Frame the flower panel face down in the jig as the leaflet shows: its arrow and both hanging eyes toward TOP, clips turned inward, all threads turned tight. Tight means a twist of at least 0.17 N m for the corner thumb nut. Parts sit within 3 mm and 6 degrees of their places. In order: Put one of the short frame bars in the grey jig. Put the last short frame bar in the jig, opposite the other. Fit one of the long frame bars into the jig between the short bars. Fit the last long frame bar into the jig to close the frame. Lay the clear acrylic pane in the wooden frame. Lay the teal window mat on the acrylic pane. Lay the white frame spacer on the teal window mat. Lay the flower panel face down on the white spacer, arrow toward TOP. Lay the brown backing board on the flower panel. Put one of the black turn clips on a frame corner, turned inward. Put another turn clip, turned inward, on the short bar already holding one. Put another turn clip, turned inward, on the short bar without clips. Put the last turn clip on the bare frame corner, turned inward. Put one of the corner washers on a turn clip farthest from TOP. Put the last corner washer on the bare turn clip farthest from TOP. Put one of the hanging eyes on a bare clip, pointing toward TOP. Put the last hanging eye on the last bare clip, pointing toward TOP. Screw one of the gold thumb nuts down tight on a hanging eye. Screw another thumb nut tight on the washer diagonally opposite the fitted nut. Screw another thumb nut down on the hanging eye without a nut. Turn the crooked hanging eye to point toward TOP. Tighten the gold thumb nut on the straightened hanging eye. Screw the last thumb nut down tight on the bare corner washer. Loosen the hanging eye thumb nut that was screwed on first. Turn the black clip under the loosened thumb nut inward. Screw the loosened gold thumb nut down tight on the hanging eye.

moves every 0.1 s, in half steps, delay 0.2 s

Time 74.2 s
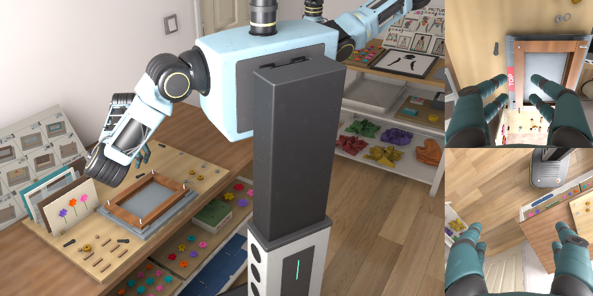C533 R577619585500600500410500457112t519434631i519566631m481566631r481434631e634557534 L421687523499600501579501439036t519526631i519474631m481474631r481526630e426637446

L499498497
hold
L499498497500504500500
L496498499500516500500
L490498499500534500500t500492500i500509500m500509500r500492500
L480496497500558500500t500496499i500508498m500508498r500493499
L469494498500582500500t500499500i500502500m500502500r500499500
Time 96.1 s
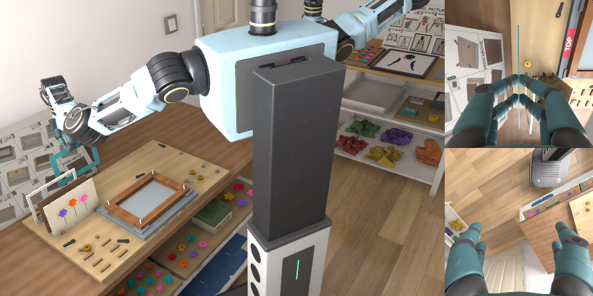C533 R577619586500600500410500457112t519434631i519566631m481566631r481434631e634557534 L370673535500600500579500438000t519505630i519494631m481495630r481506630e411621471

L553492520501568498500
L540496492501586498500
L534498480501596498500
L532500475501600498500
L532500473501602498500
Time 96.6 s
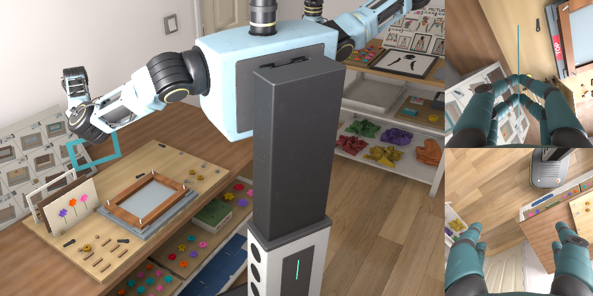C533 R577619585500600500410500457112t519434631i519566631m481566631r481434631e634557534 L381672541499600500545500411000t519505630i519494631m481495630r481506630e412621472

L532500473501602498500
L532500473500604500500
L530500472498602499500
L530500472498602499500
L532498473499602497500
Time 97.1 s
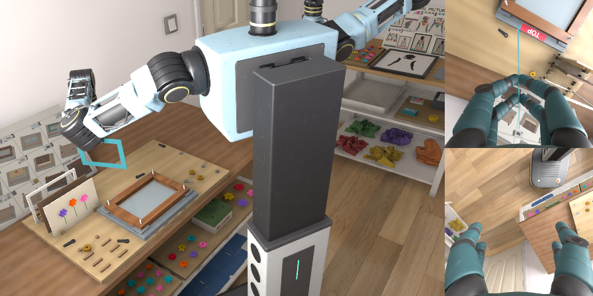C533 R577619585500600500410500457112t519434631i519566631m481566631r481434631e634557534 L388672536499600500470500405000t519505630i519494631m481495630r481506630e409619463

L532498475501602498500
L532498473501602498500
L532500473498602499500
L532500473498602499500
L532500475498602499500
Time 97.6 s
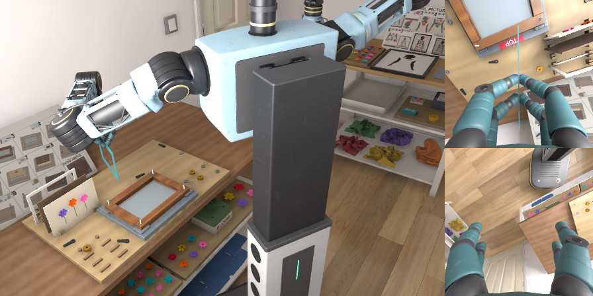C533 R577619585500600500410500457112t519434631i519566631m481566631r481434631e634557534 L394672531500600500412500453000t519505630i519494631m481495630r481506630e407615455

L532500475501602498500t500482489i500529480m500528481r500473481
L532500473499600497500
L537504470497592491500
L546512463494582479500
L560524453484560459500
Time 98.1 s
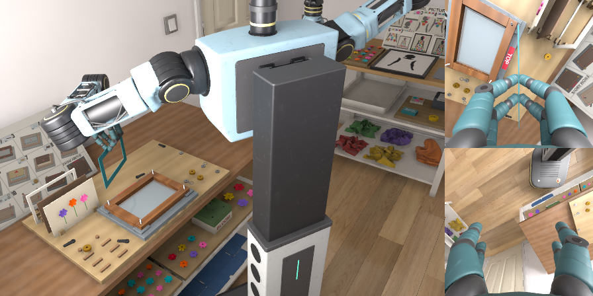C533 R577619585500600500410500457112t519434631i519566631m481566631r481434631e634558534 L401672525500600500404500528000t519505630i519494631m481494630r481506630e406611449

L571536444473540442500
L577544439463522433500
L577548439459510432500
L563538451466504444500
L546526465475500460500
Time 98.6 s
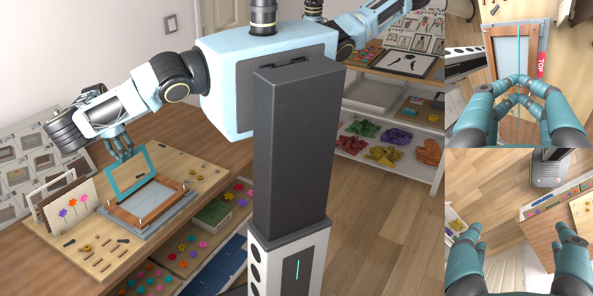C533 R577619585500600500410500457112t519434631i519566631m481566631r481434631e634558534 L416679514532592480427538557000t519505630i519494631m481494630r481506630e407613450

L524514478486500479500
hold
hold
hold
hold
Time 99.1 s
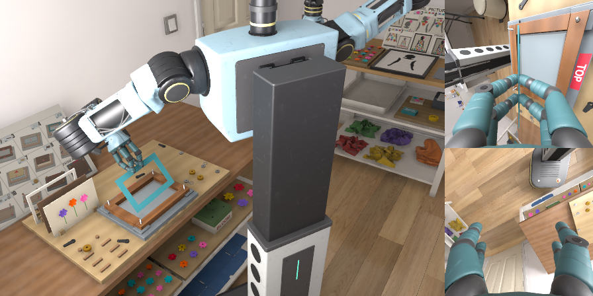C533 R577619585500600500410500457112t519434631i519566631m481566631r481434631e634557534 L424683508553579467440562551000t519505630i519494631m481494630r481506630e410619453

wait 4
L499506497t500485493i499526484m499525485r499476485
L499512497t500487494i499523486m499522487r499479487
L499520497t500488495i499521488m499520489r499481489
L499524497t500489495i499520489m499519490r499482490
L496522494i499519489m499518490r499483490
L494516494t500490495i499518490m499517491r499484491
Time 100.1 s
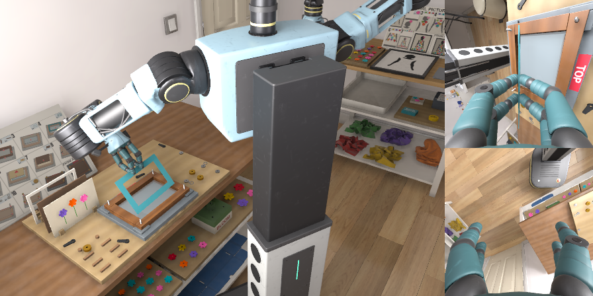C533 R577619585500600500410500457112t519434631i519566631m481566631r481434631e634558534 L424685508552579467440561551000t519506631i519494631m481494630r481506630e410620454

L491514495m499516491r499484491
L492516497497500501500t500490496i499517491m499516492
L492522504495500503500t500491496i499517491m499516492r499485492
L493530508492500504500m499515492r499485492
L494536511492500506500i499516491m499515492r499485492
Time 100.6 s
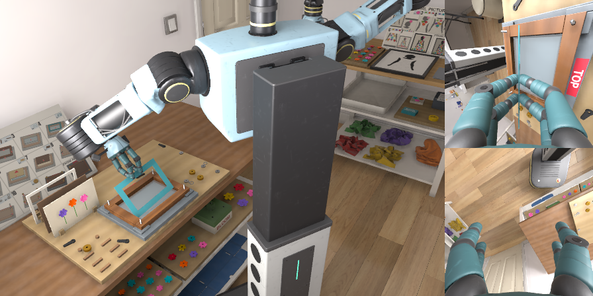C533 R577619585500600500410500457112t519434631i519566631m481566631r481434631e634557534 L422689507553578467440562550000t519506631i519494631m481494631r481506630e411621455

L495540509492500506500i499516491m499515492r499485492
L496542505i499516492m499514493r499485492
L498544506
L498544506501502503500
L497544508
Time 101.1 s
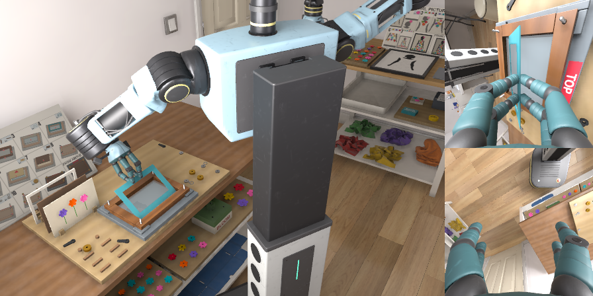C533 R577619585500600500410500457112t519434631i519566631m481566631r481434631e634557534 L421696510551577462438563547000t519506631i519494630m481495630r481507630e414626462

L498538506504500506500
L499532504504500508500i499514493m499513494r499483491
L499522502506500508500
L500514500
Lt501487494i499513494m499512495r499481490
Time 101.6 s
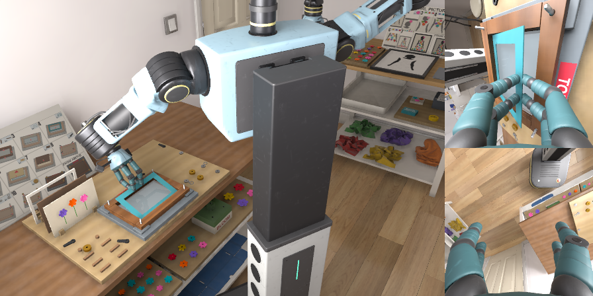C533 R577619586500600500410500457112t519434631i519566631m481566631r481434631e634557534 L420705511549579463437562547000t519508632i519495630m481495630r481509631e416629467

hold
hold
L501498498500500500500
hold
hold
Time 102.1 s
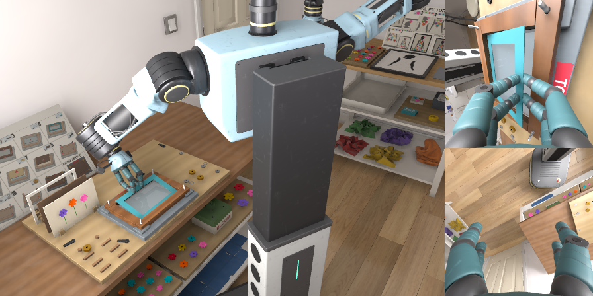C533 R577619585500600500410500457112t519434631i519566631m481566631r481434631e634557534 L420707512548580464437561548000t519509632i519495630m481495630r481510632e417629467

Lt500487494i499512494m499511495r499481489
L501500498500500500500
hold
hold
hold
Li499511495m499510496r499481490
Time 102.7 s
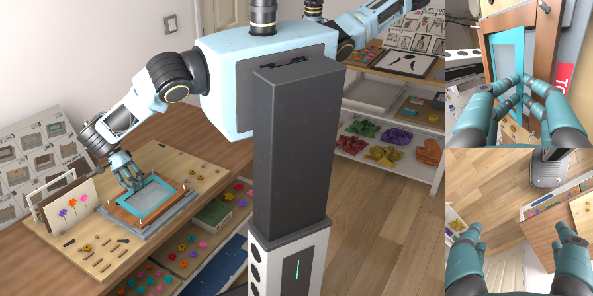C533 R577619585500600500410500457112t519434631i519566631m481566631r481434631e634557534 L420707512549578463438562548000t519509632i519495630m481495630r481509631e417629468

L501500498503500505500t500494497i500505498m500505498r500491496
L501502498504500508500t500501500i500499500m500499500r500501500
L503500499506498508500t500502500i500498500m500498500r500503500
L501498498506500506500t500504500i500496500m500496500r500504500
L501496498504500506500t500506499i500492501m500492501r500505499
L498496499504500506500i500490501m500490501r500505499
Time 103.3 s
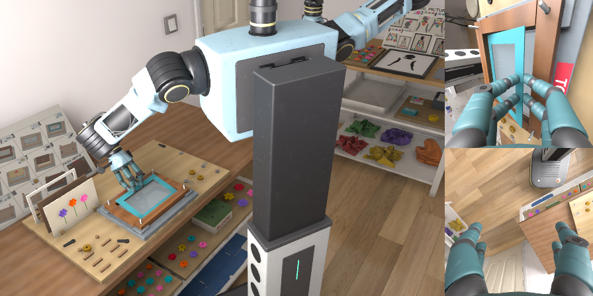C533 R577619585500600500410500457112t519434631i519566631m481566631r481434631e634558534 L420707512547580464436559548001t519511633i519494630m481494630r481512632e417629466

L495494503504500506500t500502499i500494501m500494501r500502499
L489494507506500506500
L489496507504500506500r500499500
L492496506504500506500t500499500
hold
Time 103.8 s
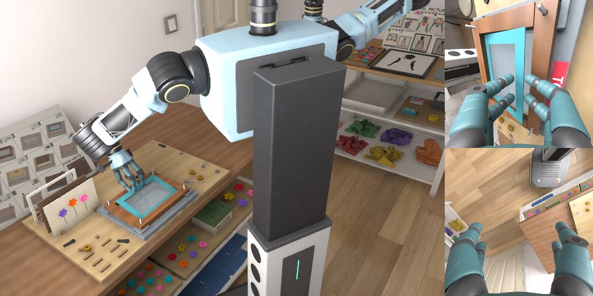C533 R577619585500600500410500457112t519434631i519566631m481566631r481434631e634558534 L419706512544584467433555551015t519516631i519485631m481485631r481516631e415628464

hold
hold
L499494497502488501500
L499488496503472503500
L499476496504446508500
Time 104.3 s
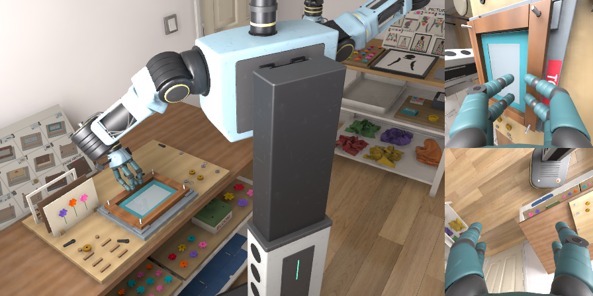C533 R577619585500600500410500457112t519434631i519566631m481566631r481434631e634557534 L418706513541585469432552552014t519515631i519485631m481485631r481515631e415628463

L500466494504424512500
L495456496505402516500
L486452497504388518500t500502500i500499500m500498500r500501500
L473454504500380519500
L458458511496378518500
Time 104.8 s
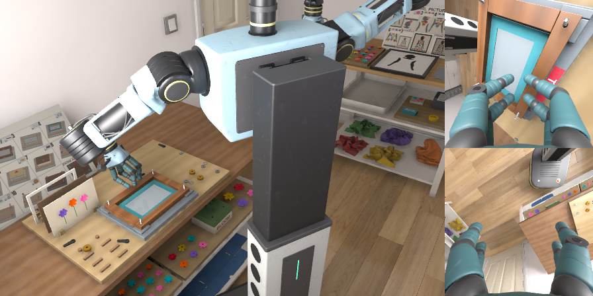C533 R577619585500600500410500457112t519434631i519566631m481566631r481434631e634557534 L417701513544589489413545520014t519515631i519485631m481485631r481515631e412623451

L443464519492376518500
L433468524490378518500
L428470527487378515500
L425470528485378512500
L423470527482378509500
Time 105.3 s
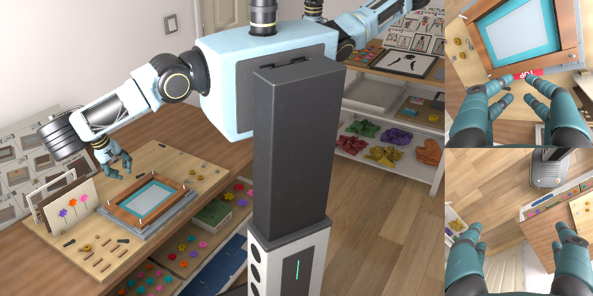C533 R577619585500600500410500457112t519434631i519566631m481566631r481434631e634558534 L406692517521596519432528433017t519517631i519484631m481483631r481516631e408608438

L423472527481378506500
L423472527480378504500
L423472527479378499500
L422472525480380496500
L420474518481386494500
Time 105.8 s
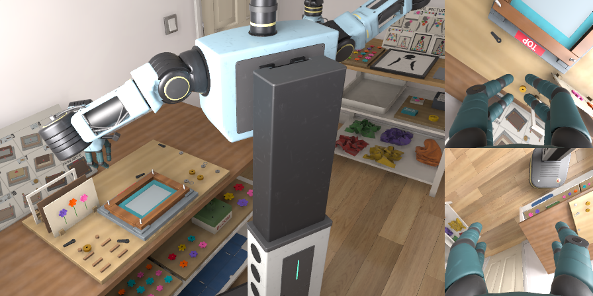C533 R577619585500600500410500457112t519434631i519566631m481566631r481434631e634558534 L390686523500599515504515401017t519517631i519484631m481483631r481516631e408613443

L420478494485404493500
L418484467489428494500
L418490430493456496500
L416494405497478497500
L419496395
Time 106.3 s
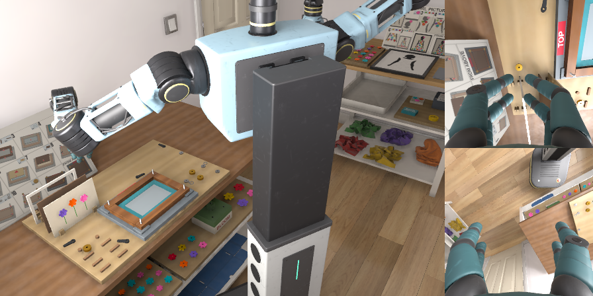C533 R577619586500600500410500457112t519434631i519566631m481566631r481434631e634557534 L370681523499600501576501435017t519517631i519484631m481483631r481516631e408618456

L426498400
L444498422499500502500
L461498447
L480498472
hold
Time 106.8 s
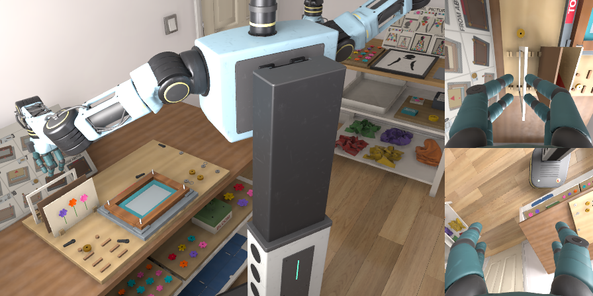C533 R577619585500600500410500457112t519434631i519566631m481566631r481434631e634558534 L355681504501600501580500440017t519517631i519484631m481483631r481516631e407613449

hold
hold
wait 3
L505498497
hold
hold
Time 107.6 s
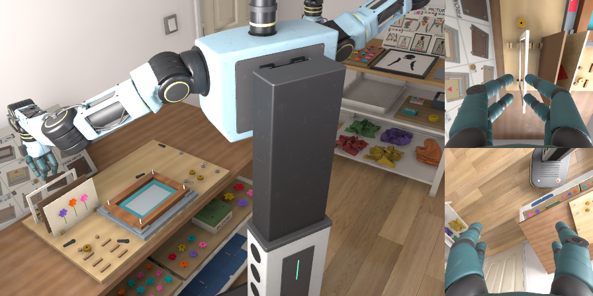C533 R577619585500600500410500457112t519434631i519566631m481566631r481434631e634558534 L352680501500600500580500440017t519517631i519484631m481483631r481516631e407612448

hold
hold
L503502497
L506508496e499494496
L511518491
L514524490
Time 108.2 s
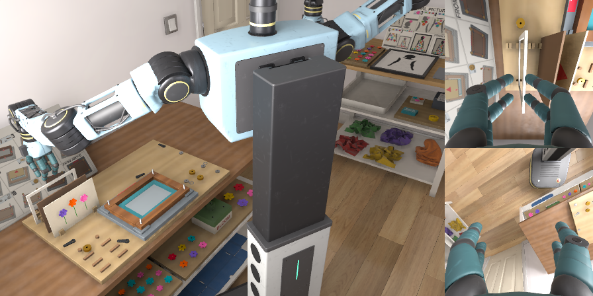C533 R577619585500600500410500457112t519434631i519566631m481566631r481434631e634558534 L353681501500600500580500440017t519517631i519484631m481483631r481516631e407612448

L512530489
L509532492
L506526496
L503518497
L503510499
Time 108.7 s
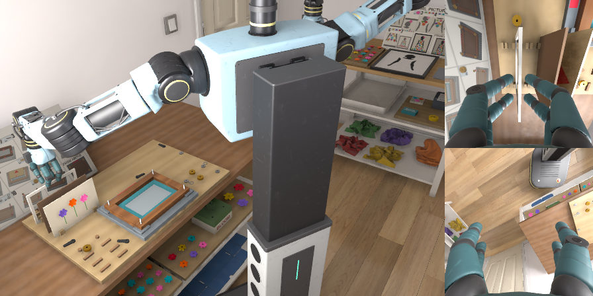C533 R577619585500600500410500457112t519434631i519566631m481566631r481434631e634557534 L355687499500600500580500440017t519517631i519484631m481483631r481516631e407612446

hold
hold
Lt500495500i500505500m500505500r500495500
hold
Lt500495500i500505500
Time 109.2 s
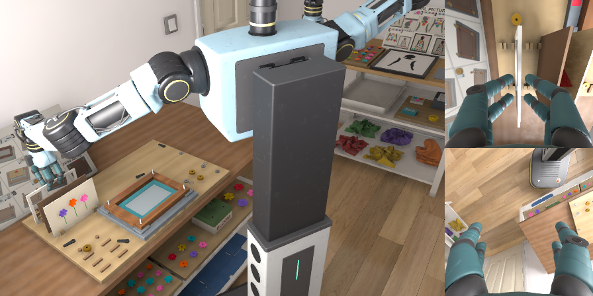C533 R577619585500600500410500457112t519434631i519566631m481566631r481434631e634557534 L355689499500600500580500440017t519517631i519484631m481483631r481516631e408614447

Lt500495500i500505500m500505500r500495500
Lt500495500i500505500m500505500r500495500
Lt500495500i500505500r500495500
Lt500499500i500501500m500505500r500499500
Lt500492496i500512494m500511495r500489495
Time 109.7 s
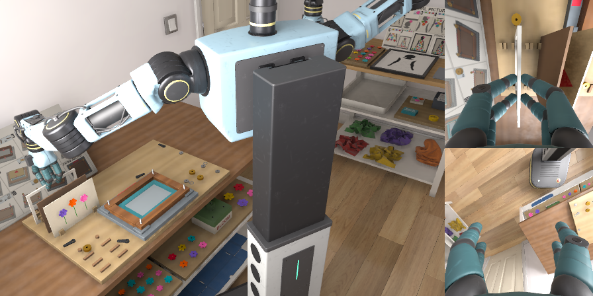C533 R577619585500600500410500457112t519434631i519566631m481566631r481434631e634557534 L355689499500600500580500440002t519509632i519490632m481490631r481509631e408614447

Lt500485492i500523487m500522488r500478488
Lt500479487i500531479m500529480r500470480
Lt500480488i500529481m500528481r500471481
hold
L503496497
L503490497
L503480499
L505464504
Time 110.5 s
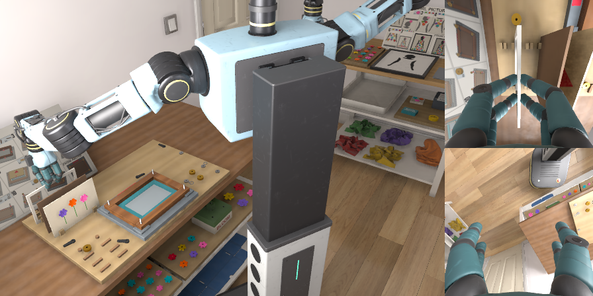C533 R577619585500600500410500457112t519434631i519566631m481566631r481434631e634557534 L355689499500600500580500440000t519507630i519492631m481493630r481507631e408614447

L511452512
L526446530
L542448552
L561458577
L577468597
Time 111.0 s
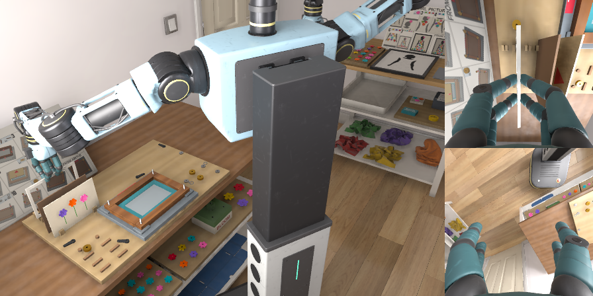C533 R577619585500600500410500457112t519434631i519566631m481566631r481434631e634557534 L357682501500600500580500440000t519507630i519492631m481493630r481507631e407611445

L585474611t499482490
L589476612
L591480602499500496500
L592484583496500492500
L597496545490502484500
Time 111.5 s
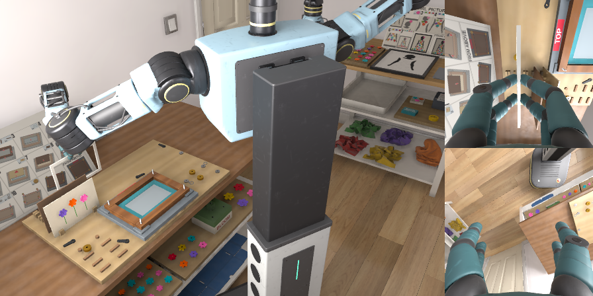C533 R577619585500600500410500457112t519434631i519566631m481566631r481434631e634557534 L372674522500600500580500440000t519507630i519492631m481493630r481507630e407615454

L601506506485502474500
L605518463480502464500
L608526435475502456500
L610532416471502453500e506512470
L609534412470502450500e503504467
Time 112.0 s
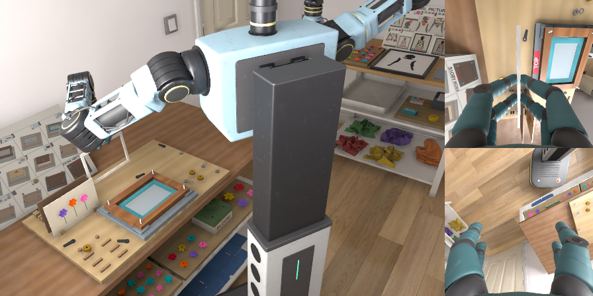C533 R577619586500600500410500457112t519434631i519566631m481566631r481434631e634557534 L394674531513599492579485440000t518507630i519492631m481493630r481507630e410621462

L601532418471502453500e497494470
L590528427474500458500e497494476
L568522442481500468500e499498483
L547516459487500477500
L525508475
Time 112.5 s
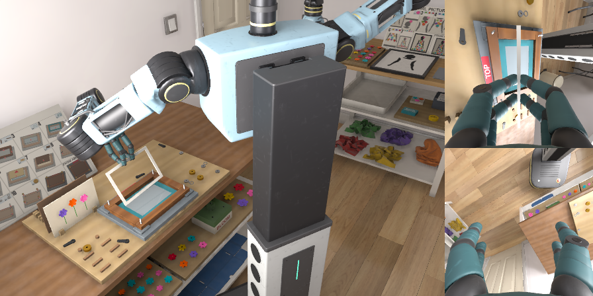C533 R577619585500600500410500457112t519434631i519566631m481566631r481434631e634558534 L417681514544586473566449446000t518507630i519492631m481493630r481507630e411621455

L510502489496500492500
L504500495
hold
hold
L501506498t500483491i500527483m500526483r500473483
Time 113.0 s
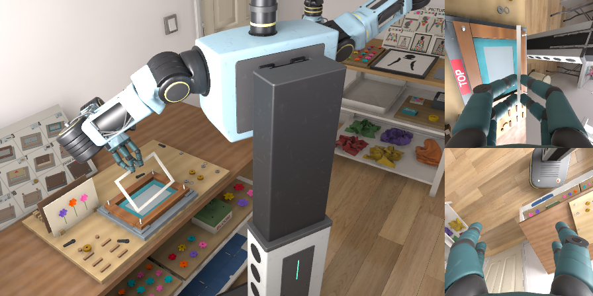C533 R577619585500600500410500457112t519434631i519566631m481566631r481434631e634558534 L424682508552579467560439449000t518507630i519492631m481493630r481507630e411622453

L499512497t500486493i500524486m500523486r500476486
L497520497t500487494i500522488m500521488r500479488
L495522496t500488495i500520489m500519489r500480489
L494520494t500489495i499519490m499518490r499482490
L492514493t500490495i499518491m499517491r499483491
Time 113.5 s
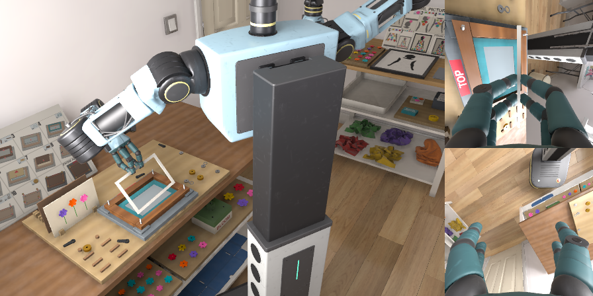C533 R577619585500600500410500457112t519434631i519566631m481566631r481434631e634558534 L423685508553578467560438449000t519507630i519492631m481492630r481508630e412623454

L491514495497500501500i499517491
L492516499497500503500t500490496i499517492m499516492r499484492
L494524506494500504500i499516492
L492530510492500504500t500491496i499516492
L494538511492500504500i499516492r499485492
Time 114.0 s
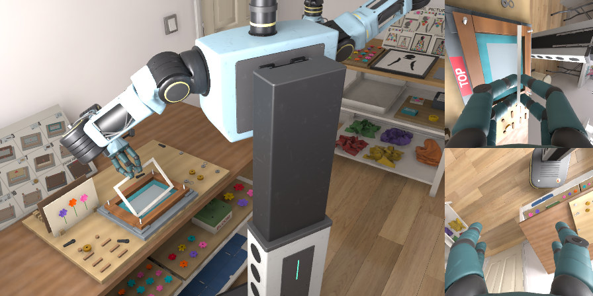C533 R577619585500600500410500457112t519434631i519566631m481566631r481434631e634558534 L422688508552578467560438450000t519508631i519492631m481492631r481508631e412624455

L495540509492500504500i499516492r499485492
L496544505i499516492m499516492
L496544505
L496546505
L496544505t500493497i499517491m499517491r499487494
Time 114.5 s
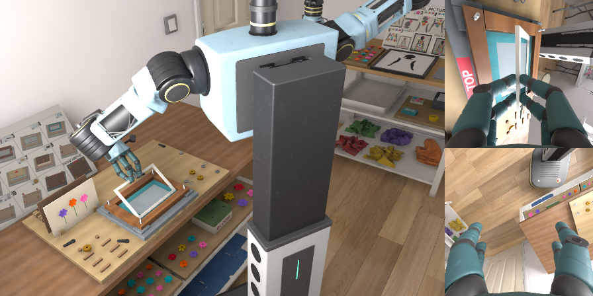C533 R577619586500600500410500457112t519434631i519566631m481566631r481434631e634557534 L420696511551577462562436454000t519507630i519491631m481491631r481507630e415628463

L496538505503500505500
L497532503504500506500
L499522504504500506500
L499514502504500506500t500494499m499519490r499489496
L500506500i499520490m499520490r499490496
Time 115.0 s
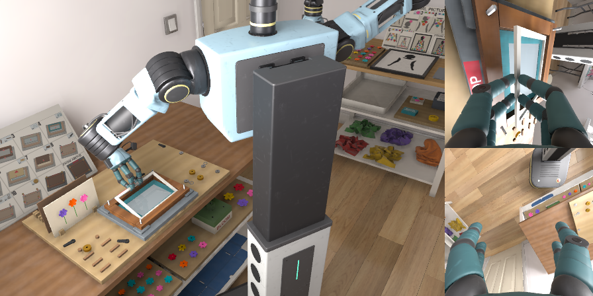C533 R577619585500600500410500457112t519434631i519566631m481566631r481434631e634558534 L419705512551578462562437453001t519506629i519489632m481489632r481506629e418630468

hold
hold
L501500498501500503500t500495498i499516492m499516492r499493497
Lt500498499i500506498m500505498r500498499
L501498498503500505500t500501500i500499500m500499500r500501500
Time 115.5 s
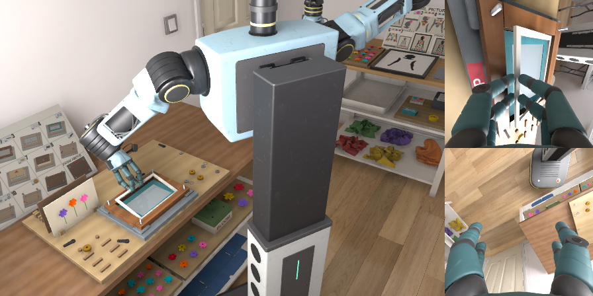C533 R577619585500600500410500457112t519434631i519566631m481566631r481434631e634558534 L419706512549579463563439452002t519507630i519488632m481488632r481506629e418631468

L501496498t500503500i500497500m500497500r500503501
L498494499504500506500t500505500i500496499m500496499r500506500
L497494501504500506500t500509500i500495498m500495498r500511501
L494494504506500506500t500507501i500497499m500497499r500510502
L490494505506500506500i500499499m500499499r500505502
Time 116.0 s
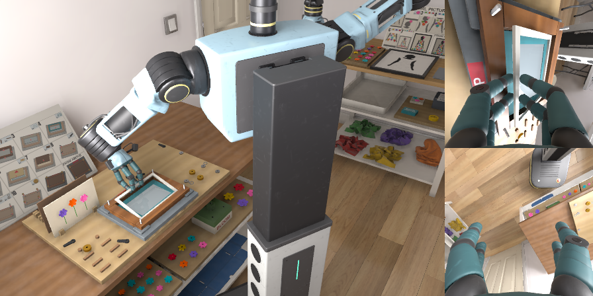C533 R577619585500600500410500457112t519434631i519566631m481566631r481434631e634558534 L419706512547581465565441451010t519511630i519484632m481484632r481510629e417630466

L490496505506500506500m500501500
L492498504i500501500
L497498501503500503500i500501500
L498498499
hold
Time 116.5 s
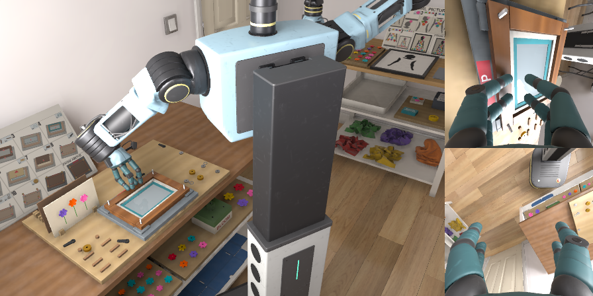C533 R577619585500600500410500457112t519434631i519566631m481566631r481434631e634558534 L417705514543584468567446449018t519517631i519483631m481483631r481516631e417630464

hold
hold
hold
L501492498503500503500
L501480498508500509500
L497462497513500519500
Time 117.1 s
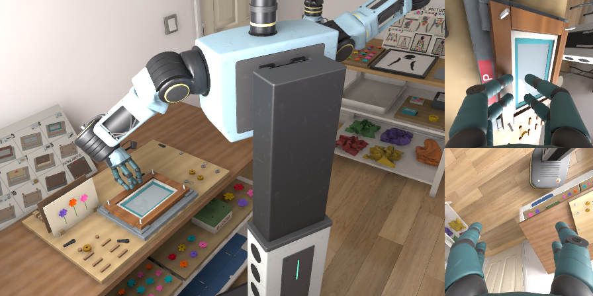C533 R577619585500600500410500457112t519434631i519566631m481566631r481434631e634558534 L417705514543585468568447449017t519517631i519483631m481483631r481516631e417630464

L489444496520500528500t500498499i500502499m500502499r500499499
L468428494527500534500t500499500i500501500m500501500r500499500
L446420491530500537500m500501500
L422420487531500540500
L404426479530500537500
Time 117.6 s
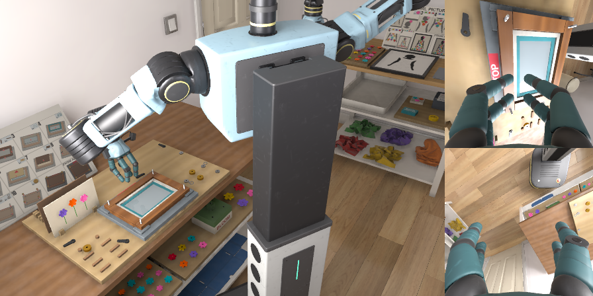C533 R577619585500600500410500457112t519434631i519566631m481566631r481434631e634558534 L413695514526595480576468443015t519515631i519484631m481484631r481516631e412623453

L397440462523500531500
L397454441518500523500
L406472416510500514500
L411484401
L418492397
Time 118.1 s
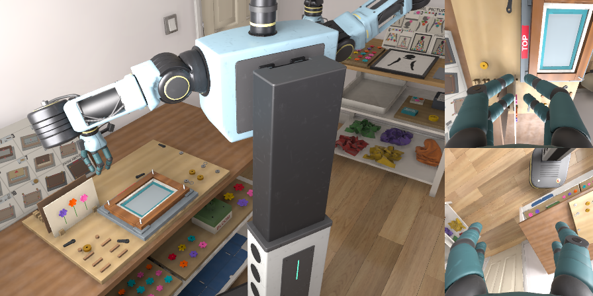C533 R577619585500600500410500457112t519434631i519566631m481566631r481434631e634558534 L390681504501600499580499440015t519516631i519484631m481484631r481515631e405595436

L427496404e506414494
L444498427
L462498449
L480498470
hold
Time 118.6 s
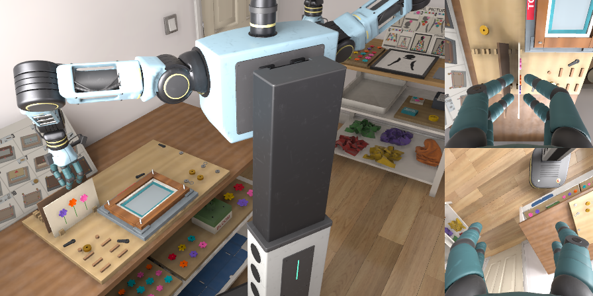C533 R577619585500600500410500457112t519434631i519566631m481566631r481434631e634558534 L375680486500600500580500440015t519516631i519484631m481484631r481515631e406577435

hold
hold
L503504499
L503512499
L503522499
L502530501
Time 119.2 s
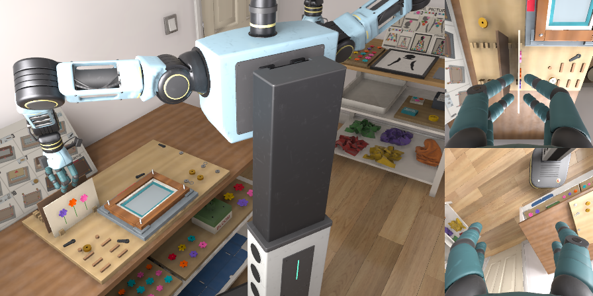C533 R577619585500600500410500457112t519434631i519566631m481566631r481434631e634558534 L374681484500600500580500440015t519516631i519484631m481484631r481515631e406576435

L502534501
L501532498
L501526498
L501518498
hold
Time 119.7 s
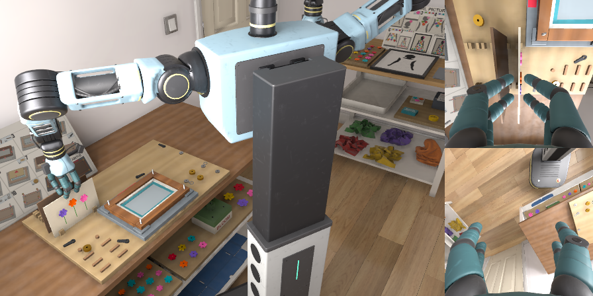C533 R577619585500600500410500457112t519434631i519566631m481566631r481434631e634558534 L374687485501600500580499440015t519516631i519484631m481484631r481515631e405583435

hold
hold
Lt500494500i500505500m500505500r500496500
hold
Lt500494500i500505500m500505500r500496500
Lt500494500i500505500m500505500r500495500
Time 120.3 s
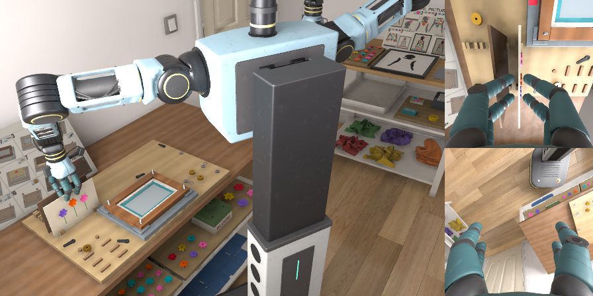C533 R577619585500600500410500457112t519434631i519566631m481566631r481434631e634558534 L374689485500600500580500440010t519513631i519486631m481486631r481514631e405585435

Lt500494500i500505500m500505500
Li500505500m500505500r500495500
Lt500500499i500501499m500501499r500495500
Lt500497499i500503499m500503499r500499500
Lt500489495i500515493m500514493r500489494
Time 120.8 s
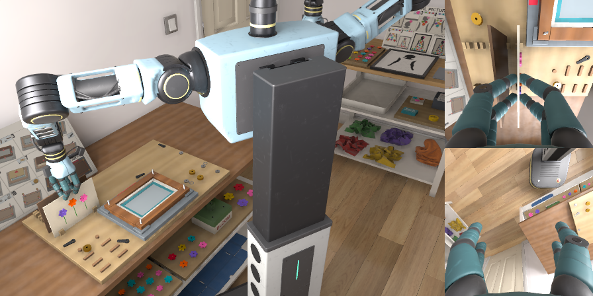C533 R577619585500600500410500457112t519434631i519566631m481566631r481434631e634558534 L374689485500600500580500440000t519507632i519491632m481491632r481508631e405585435

Lt500481491i500526486m500525486r500478487
Lt500478487i500532479m500531480r500472481
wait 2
L503490499
L503480499
L507462504
L514450515
